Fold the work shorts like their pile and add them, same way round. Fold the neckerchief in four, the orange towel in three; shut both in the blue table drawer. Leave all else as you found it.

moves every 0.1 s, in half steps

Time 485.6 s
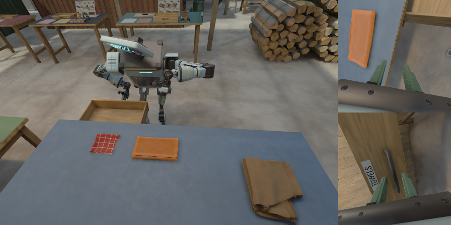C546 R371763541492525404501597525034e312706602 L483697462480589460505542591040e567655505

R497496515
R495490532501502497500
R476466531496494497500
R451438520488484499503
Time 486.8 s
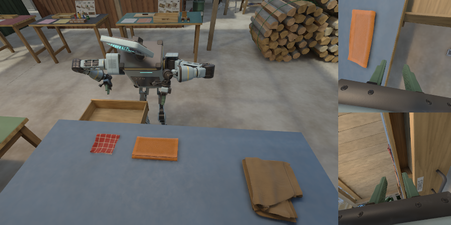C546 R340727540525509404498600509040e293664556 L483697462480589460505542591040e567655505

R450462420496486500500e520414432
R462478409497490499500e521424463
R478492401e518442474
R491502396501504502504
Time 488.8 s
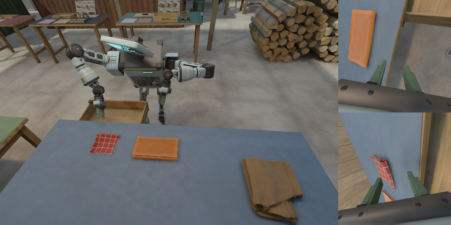C546 R363717446510565425497576565059e327618520 L483697462480589460505542591040e567655505

R520498469523506501500e510504485
R518500470521506500503e502514483
R517502468521506500500e501516481
R515504469522506499500e502520478
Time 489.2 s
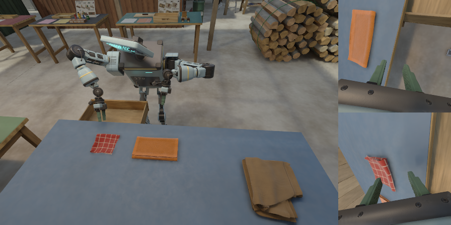C546 R367717440508575435499565576062e329620516 L483697462480589460505542591040e567655505

R515504469522504499500e503524476
R515504469525504500500e503530471
R517506468528506501500e502540465
R519506464531506499503e503550460
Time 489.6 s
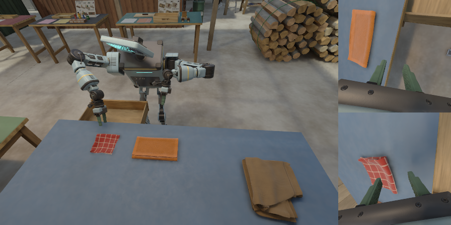C546 R371717432505587451503549587062e329626510 L483697462480589460505542591040e567655505

R520506462535506497500e506566451
R520504466533506498500e506576451
R516504475527504499500e504572461
R513502482521504500500e502572470
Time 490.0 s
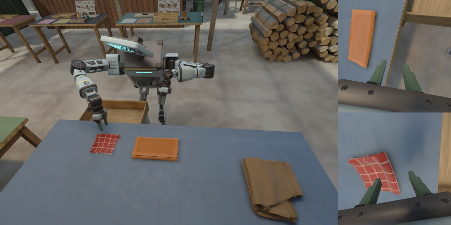C546 R375718425505596471507528596065e331641500 L483697462480589460505542591040e567655505

R511500483518504499500e505582468
R510504485516502500500e503598471
R504510491512500501500e501606481
R498506496505502502500e501568490
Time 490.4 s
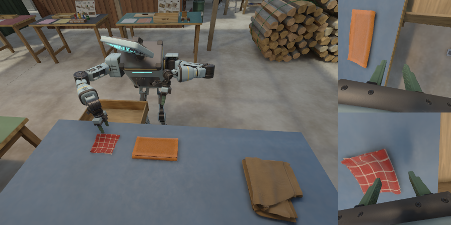C546 R378719422505599486508514599065e331662494 L483698462480589460505542591040e567655505

R496500497e498522501
hold
hold
hold
hold
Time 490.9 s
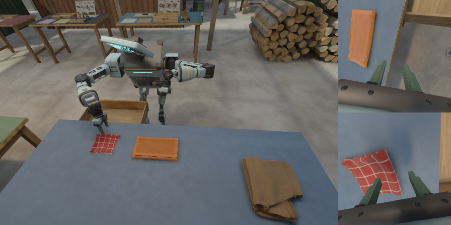C546 R377720422504599486509514599065e331665494 L483697462480589460505542591040e567655505

R502500495493498499494
R503500489486498496480
R502504483479498495500e482498512
R501506477474496494485e477492517
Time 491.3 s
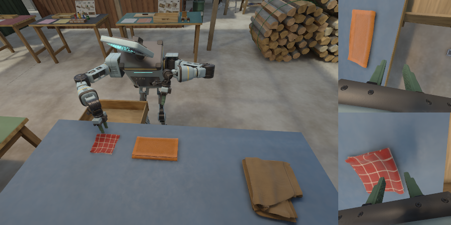C546 R378720420507597477508523597045e329665496 L483697462480589460505542591040e567655505

R505508475471496493500
R505510475470496491488
R505514475469496494500e479506516
R504516473470498498490e489500508
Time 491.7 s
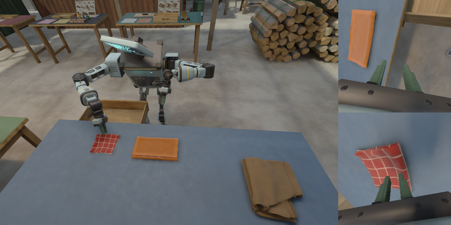C546 R379722414513589456507543590019e324665499 L483697462480589460505542591040e567655505

R504518473469500501500e490508507
R504522473471500502500e496516502
R502522478476500502500e498514501
R503516485482498501500e500506500
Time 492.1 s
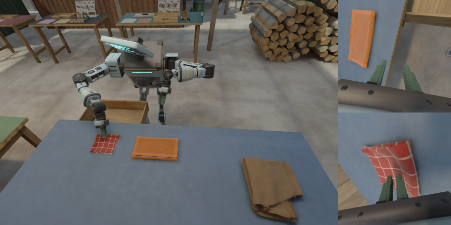C546 R379727408512578439507561579009e323667500 L483697462480589460505542591040e567655505

R501508493491500500500
R501500497496500500503
R500502500500500500503
R500500500500500500497
